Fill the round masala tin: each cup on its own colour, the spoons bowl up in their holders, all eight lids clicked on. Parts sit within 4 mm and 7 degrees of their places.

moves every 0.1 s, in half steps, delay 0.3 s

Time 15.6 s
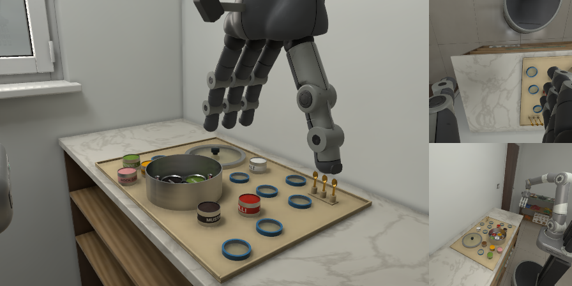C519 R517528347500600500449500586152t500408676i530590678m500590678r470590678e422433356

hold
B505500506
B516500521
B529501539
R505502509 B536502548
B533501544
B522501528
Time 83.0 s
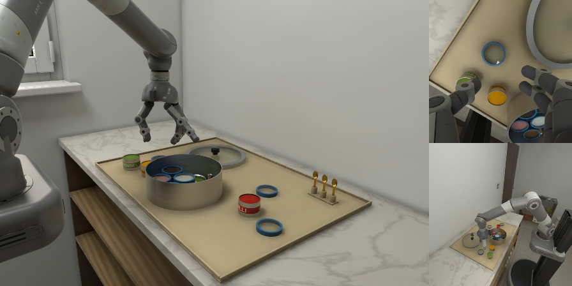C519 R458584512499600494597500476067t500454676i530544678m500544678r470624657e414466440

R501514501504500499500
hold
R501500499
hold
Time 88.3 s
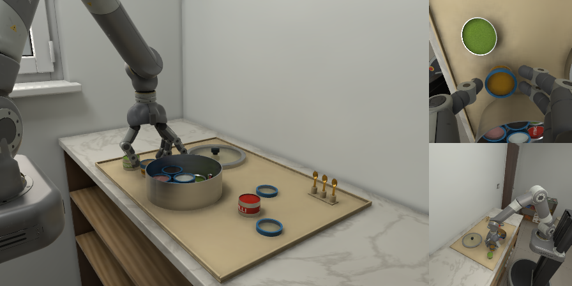C519 R452594490501600500590499544064t500456676i530540678m500543678r470609669e417456427

R521476508502500496500r500505495
R536478516502500493500
R541486522503500492500r500502498
R542498519505500493500
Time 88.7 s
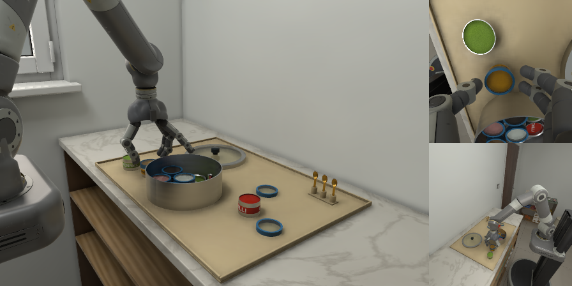C519 R455590491502600501590498544064t500456676i530542678m500543678r470622659e417456426

R528504513503500494500
R514510506
R506514503
R503520500501500499500
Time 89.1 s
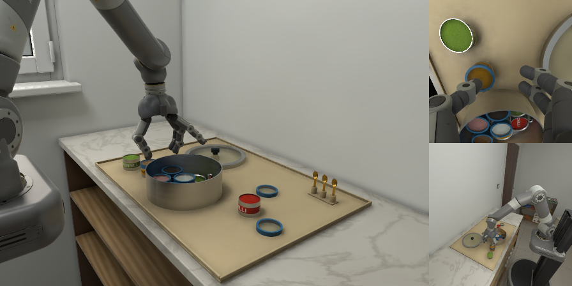C519 R463589495507600503589493544064t500456676i530542678m500543678r470624657e418457428

R501522499
R500526497
R501528499
R503524500
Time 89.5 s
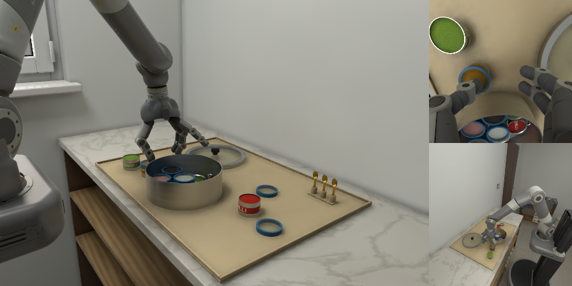C519 R463591496507600504589492544064t500456675i530542678m500543678r470624657e419458430

R501504499t500498502
R496486498497500494500
R474486492476502492500
R453494486454502488500
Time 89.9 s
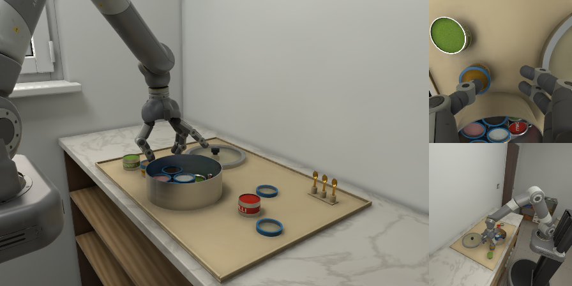C519 R463591496505600503590494544064t500456675i530542678m500543678r470624657e420459430

R447510489445500487500
R455518489448500490500t500501500
R475512490468500494500
R492504497
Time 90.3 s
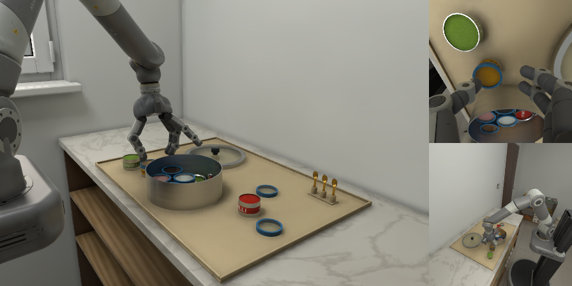C519 R455590493512596475590500544065t500454676i530542678m500543678r470624657e411465439

R499500499497500500500
hold
hold
hold
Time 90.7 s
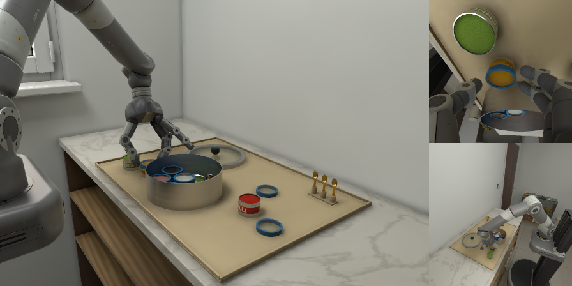C519 R452592491515591462590504544065t500455676i530542678m500543678r470624657e408471445

hold
R501510499i500501501
R501522499
R500520500t500500499i500501500
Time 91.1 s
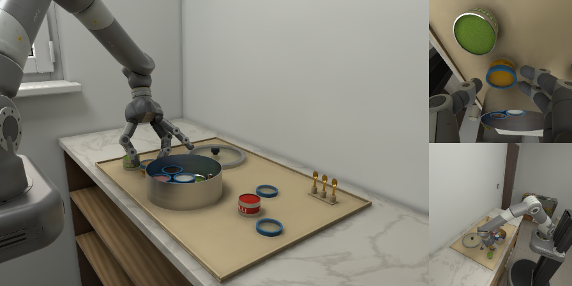C519 R452592492514591462590504544065t500455676i530542678m500543678r470624657e408471445

R500512500t500505500i500495500m500495500
R501506499t500505500
R501504499t500505500i500495500m500494500
R500502500t500502500i500499500m500498500
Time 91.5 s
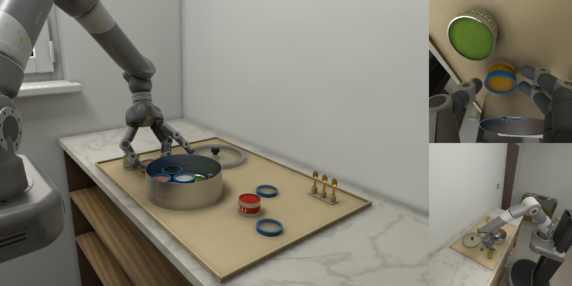C519 R452595492514591461590504544063t500456676i530542678m500542678r470624657e409473447

Rt500503499i500498499m500498499r500498502
Rr500496504
Rt500504499i500498499m500497499r500495504
R500496500i500499500r500493505
R501472499t500503500m500496500r500493505
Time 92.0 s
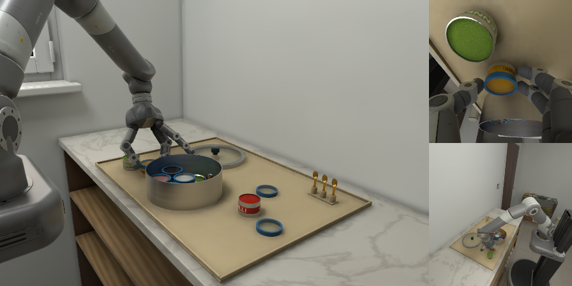C519 R452596491514591462590504544056t500459676i530537678m500539678r470623658e409473447

R503444497500498500500
R509414489500494500500r500497503
R517396477500492500500r500497503
R533398459500490500500r500496503
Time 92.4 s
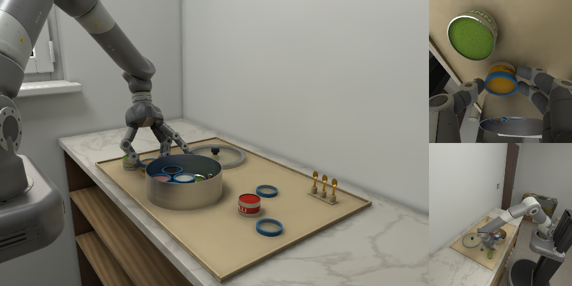C519 R452594491514591461590504544055t500460676i530536677m500539678r470616663e409472446

R551414440499484501500
R565440425499482501500
R574464415497480500500
R578484410497478500500
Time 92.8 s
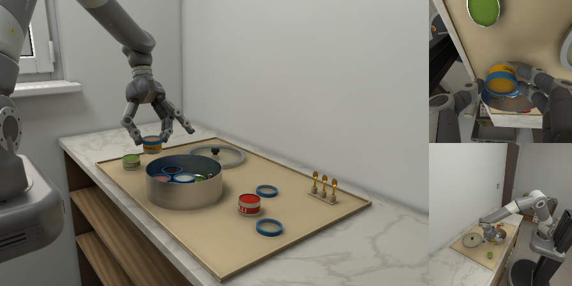C519 R458570485517592464586504551055t500460676i530536678m500539678r470612667e410457430

R580500409499480499500e511474452
R578516410499480499500
R571530417499482499500
R553546439500488500500
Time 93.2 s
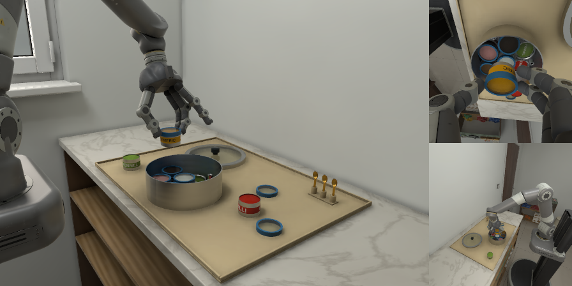C519 R473564468522591466578505562055t500460676i530536678m500539679r470610668e413451419

R530554465500492500500
R512536486
hold
hold
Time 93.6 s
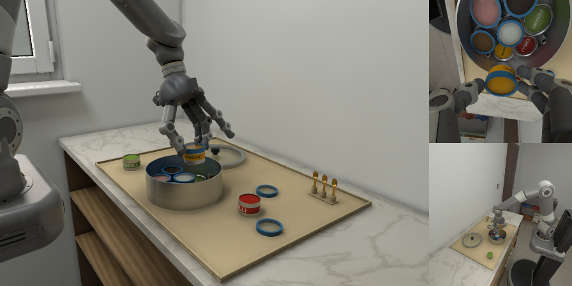C519 R488570451526592469569505572055t500460676i530536678m500539679r470610668e417449414

R500500500
hold
hold
hold
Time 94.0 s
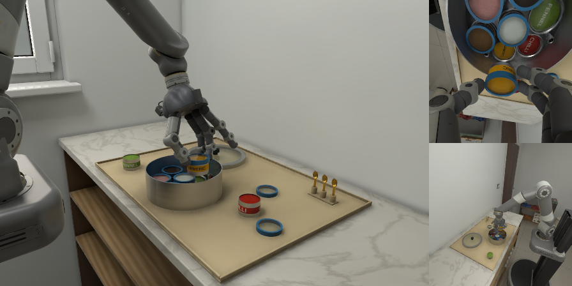C519 R490575449527591469568505573055t500460676i530536678m500539679r470610668e418450415

R500514500
R500530500
R500542500
R500546500
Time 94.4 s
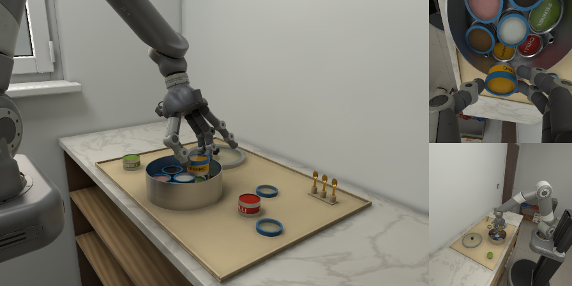C519 R490575449527591469568505573055t500460676i530536678m500539679r470610668e418450415

R500546500501500499500
R500542500
R500534500
R500526500
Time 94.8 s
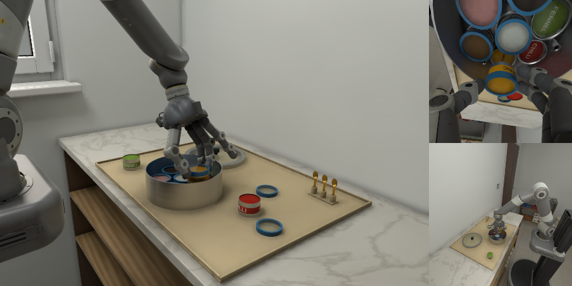C519 R490585449527591469568505573055t500460676i530536678m500539679r470610668e420454423

R499520499
R499516499t500502499m500497499
R500508500t500501500m500499500
R500504500t500499500i500501500m500501500
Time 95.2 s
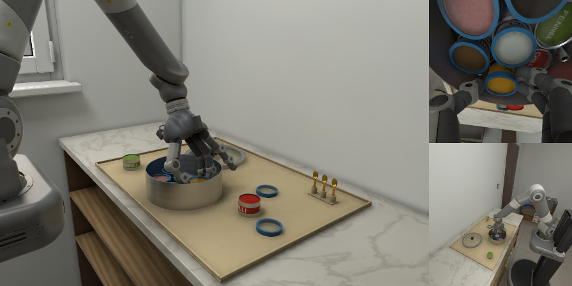C519 R490592449527591469568504573055t500460676i530536678m500539679r470610668e421456426

Rt500498500i500503500m500502500
Rt500497500m500502500
hold
Ri500502500r500503498
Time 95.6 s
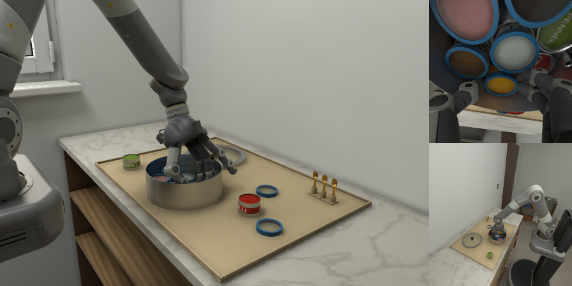C519 R490594449527591470568504573057t500460676i530536678m500540679r470610668e422457428

Rm500499500r500508494
Rr500511492
Rr500510493
Ri500501501r500506495
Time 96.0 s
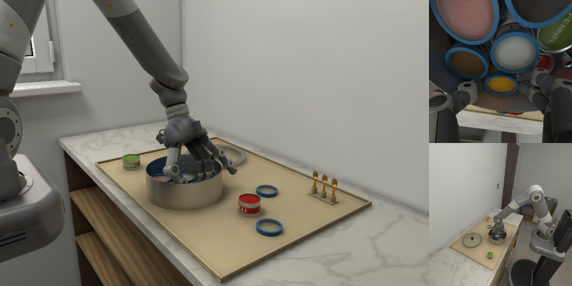C519 R490594449527591470568504573061t500457676i530539678m500541679r470613666e421457428

R500494500
R500464500r500502498
R501428499t500496500i500504500m500504500r500503497
R509404492501500501500r500503497
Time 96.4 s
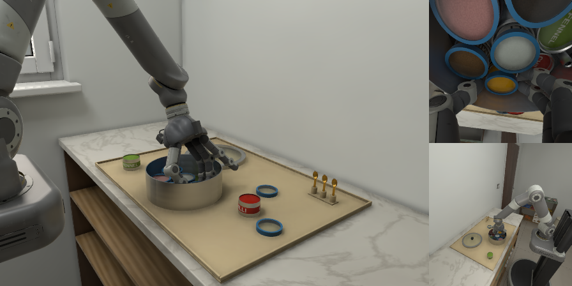C519 R490594449527591470568504573060t500457676i530540678m500541679r470621661e421457427

R522396483504500504500r500503497
R546408464508502509500r500503497
R568430444512502513500r500503497
R585458434516502515500
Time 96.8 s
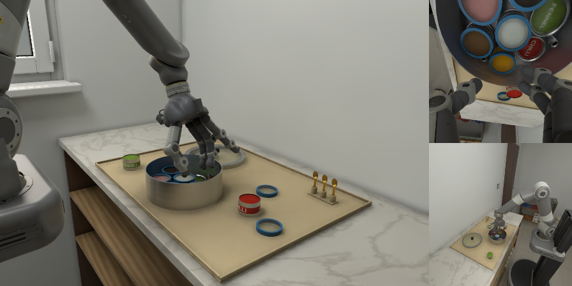C519 R492575448526592472568503573066t500454676i530544678m500544679r470619662e419449413

R593480427518502514500r500503497
R594500425518502514500
R590520427519502515500
R581546435518502514500
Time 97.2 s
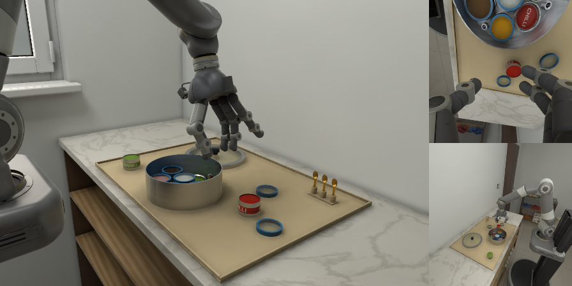C519 R507564436517597481568503573067t500454676i530544678m500544679r470617664e423446404

R569570445515500511500
R552592459512500508500r500506495e581544518
R532604473510500505500
R516596485506500503500
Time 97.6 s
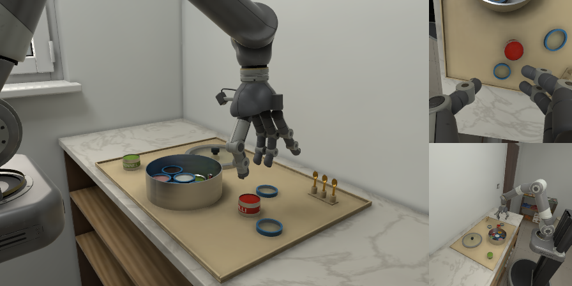C519 R526571422505600494569501572067t500454676i530544678m500544679r470616665e438450404

R506576495504500502500r500505496
R500542500r500505496
R499514501r500505496
Rr500504496
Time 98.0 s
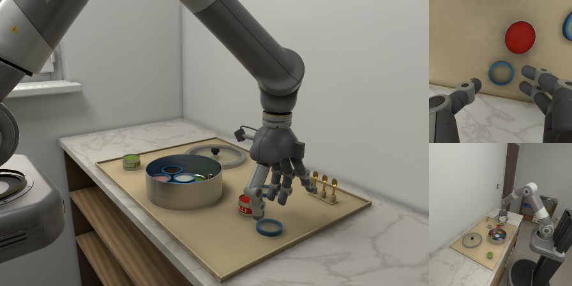C519 R532592416500600500569500572067t500454676i530544678m500545679r470618663e455460407

hold
Rr500503497
hold
R499498501
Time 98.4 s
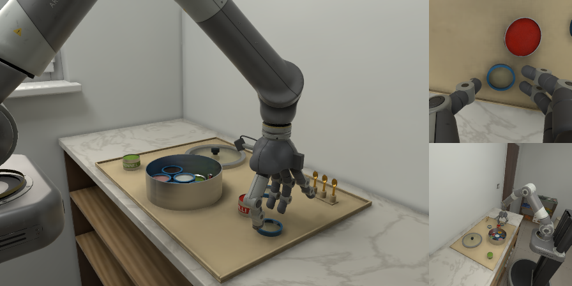C519 R532596416500600500569499572067t500454676i530544678m500545679r470621660e458462408

R497498503r500504496
Rr500504496
hold
hold
R501512499
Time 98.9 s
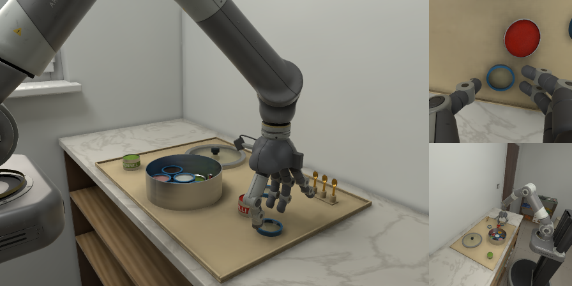C519 R532595417501600500569499572067t500454676i530544678m500545679r470622659e457462408

R501524499
R500526500
R500522500t500504500i500496500m500495500r500503497
R500516500t500505500i500495500
R500510500t500505500i500495500m500494500
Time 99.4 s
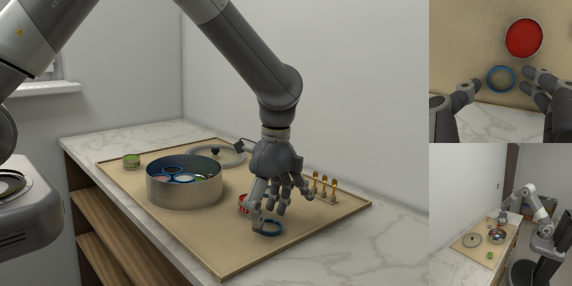C519 R532598417500600500569499572067t500454676i530544678m500545679r470622659e459463408

Rt500505500i500495500m500494500
Rt500505500i500495500
Rt500502499i500498499m500497499r500503497
Rt500505499i500497499m500495499r500499500
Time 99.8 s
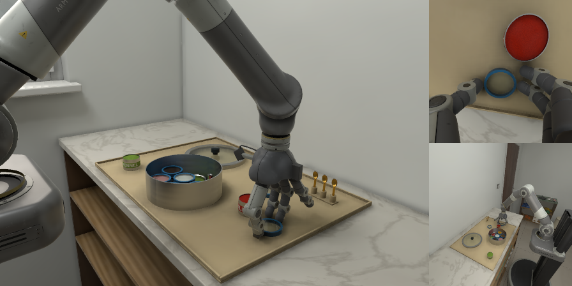C519 R532602417501600501569499572060t500457676i530540678m500541679r470621660e461464409

R500500500r500497502
R500478500i500498500r500497502
R499452501500498500500r500499501
R494422508500494500500r500501499
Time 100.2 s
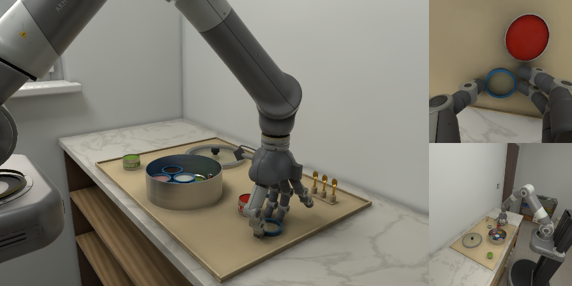C519 R532602417501600500569499572056t500460675i530536678m500539678r470618663e461464409

R491406519500488500500t500504500i500499500m500495499
R481416539499482501500r500501499
R472442555499478501500r500497502
R467488568499476501500
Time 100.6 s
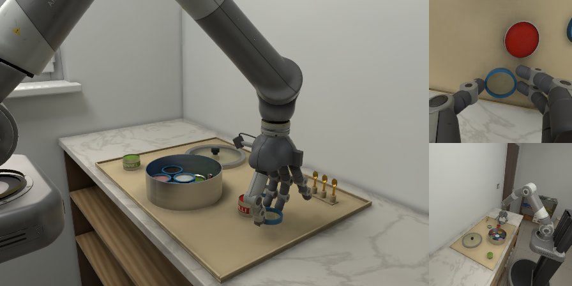C519 R532592417501600501568499574054t500461675i530534678m500538678r470613667e455460407

R467526568500478500500
R476552548501484501500i500499500r500497502
R489558524501492501500
R497540506
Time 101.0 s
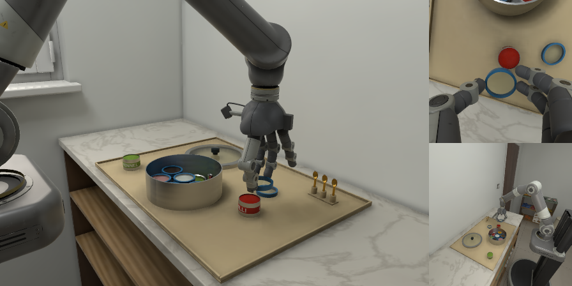C519 R526579428501600500555499583054t500461676i530534678m500538678r470612667e447455406

R500512500
hold
hold
hold
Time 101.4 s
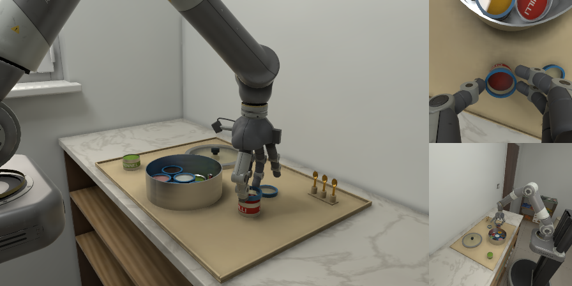C519 R523590435500600500548500587054t500461676i530533677m500538678r470609669e450458410

R500500500
R500504500
R500510500
R500512500
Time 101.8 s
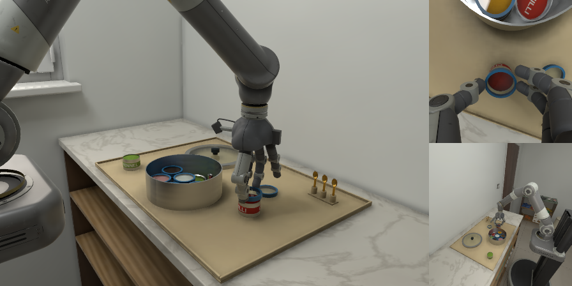C519 R523590435500600501549499587054t500461676i530533677m500538678r470609669e450458410

R500512500
R500512500
R500510500499498499500
Rt500502500m500497500
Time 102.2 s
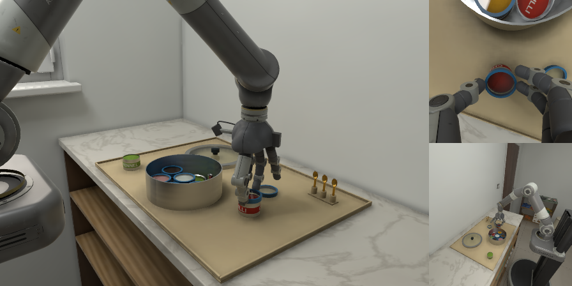C519 R523592435500600501549499587054t500461676i530533677m500538678r470609669e451459411

R500502500500500500500t500500501m500499500
Rt500498500i500502500m500501500
R500500500t500497500i500503500m500503500
Rt500496500i500505500m500504500
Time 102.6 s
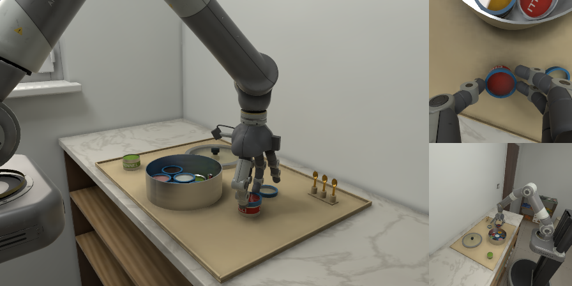C519 R523594435501600500548500588055t500461676i530533677m500539678r470609669e452460411

Rt500496500i500507500m500505500r500504497
Ri500506501m500502500r500510493
Rr500512491
Rm500499500r500510492
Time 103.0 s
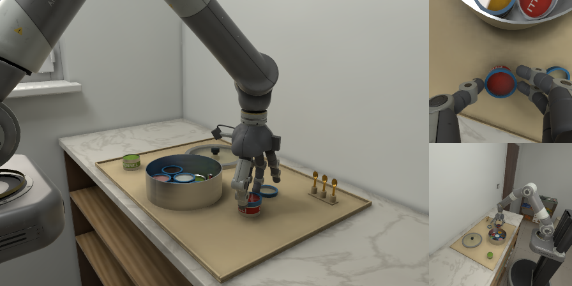C519 R523594435500600500548500588061t500458676i530537678m500542678r470609669e452460411

Ri500501500r500505495
R500494500r500504496
R501482501r500505496
R505476512501500499500i500501500r500503497e489494502
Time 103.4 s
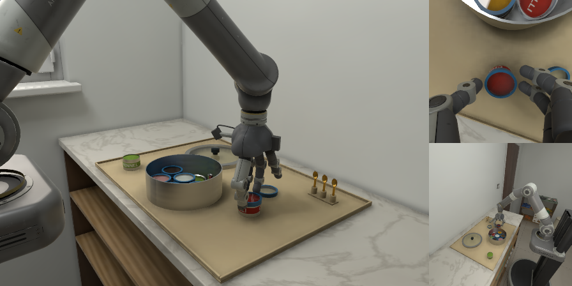C519 R523594435500600500548499588064t500456676i530541678m500543678r470621660e452460411

R514476528506500497500r500504496e494498505
R521482538507500496500r500502498
R523492541507500496500
R520502534507500496500
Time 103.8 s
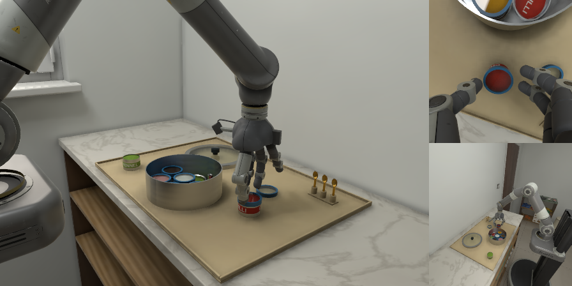C519 R524589438501600502548497588064t500456676i530542678m500543678r470623658e450459411

R513508520
R505512509503500497500
R500516503
R499520501
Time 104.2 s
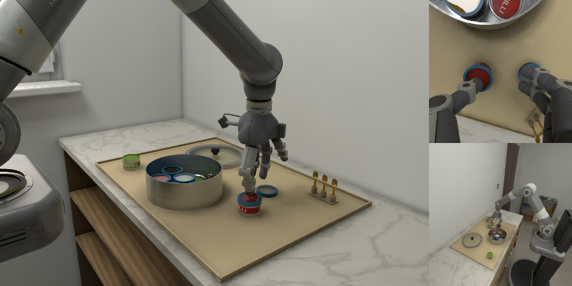C519 R528589445504600507548493587064t500456676i530542678m500543678r470625657e452461413

R500528500
R500532500t500499500
hold
R499516501t500498501
